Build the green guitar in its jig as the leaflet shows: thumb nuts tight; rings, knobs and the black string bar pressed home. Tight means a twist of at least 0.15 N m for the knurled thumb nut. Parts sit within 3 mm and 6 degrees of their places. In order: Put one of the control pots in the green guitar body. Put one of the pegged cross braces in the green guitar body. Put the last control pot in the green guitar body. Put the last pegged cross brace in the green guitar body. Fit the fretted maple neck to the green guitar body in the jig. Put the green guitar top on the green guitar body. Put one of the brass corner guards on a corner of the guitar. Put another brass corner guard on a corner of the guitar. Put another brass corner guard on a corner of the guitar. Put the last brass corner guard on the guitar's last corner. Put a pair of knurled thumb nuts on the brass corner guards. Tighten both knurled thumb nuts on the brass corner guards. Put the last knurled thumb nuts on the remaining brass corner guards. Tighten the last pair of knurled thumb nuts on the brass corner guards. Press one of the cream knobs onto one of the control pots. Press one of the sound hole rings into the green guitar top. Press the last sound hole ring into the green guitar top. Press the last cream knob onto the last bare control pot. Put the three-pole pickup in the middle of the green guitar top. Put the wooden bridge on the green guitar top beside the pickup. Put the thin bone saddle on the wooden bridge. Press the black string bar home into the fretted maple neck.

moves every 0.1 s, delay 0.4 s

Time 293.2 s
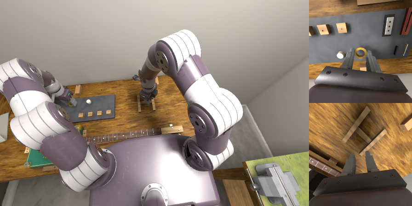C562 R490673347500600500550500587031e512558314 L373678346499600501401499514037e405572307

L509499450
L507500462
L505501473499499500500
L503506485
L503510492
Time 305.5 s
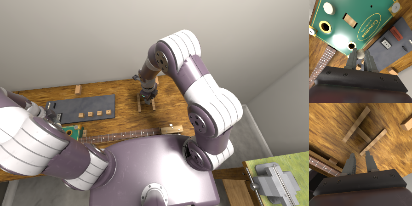C561 R490672347500600500550500587031e512559314 L371669306500600501440499580024e406555285

L487499464
L491500474
L496502485
L499504492
L500504497
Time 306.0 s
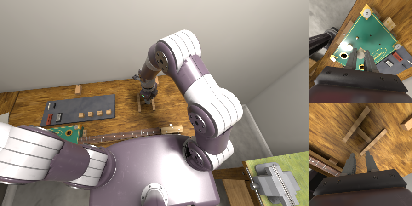C561 R490672348500600500550500587031e512559315 L360669278500600501440500580024e400555270

L501503499
L501501499
hold
hold
hold
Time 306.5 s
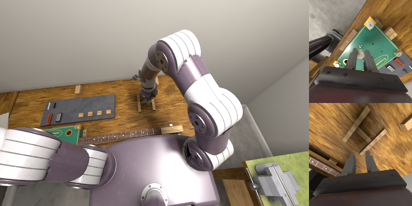C561 R490672348500600500550500587031e512559315 L358671273500600500440500580024e397556266

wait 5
L501500499
L501502499
L502504498
L502505498
L501505499
L501505499
L501505499
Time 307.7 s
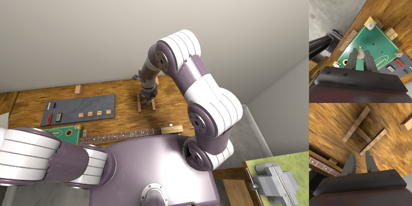C561 R490672348500600500550500587031e512559315 L358672272500600500440500580024e397557266

L501505499500499501500
L501504500
L501504500
L501505499
L501505499
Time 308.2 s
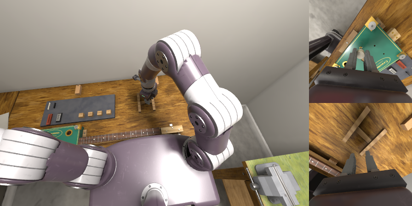C561 R490672348500600500550500587031e512559315 L358675272500600500440500580024e395559266

L501505499
L501505500
L502505500
L502505499
L501505499
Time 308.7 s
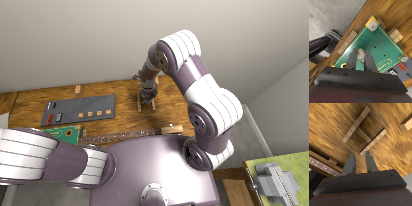C561 R490672348500600500550500587031e512559315 L358678272500600500439500579024e394561266

L501505499
L501505499
L501504499
hold
hold
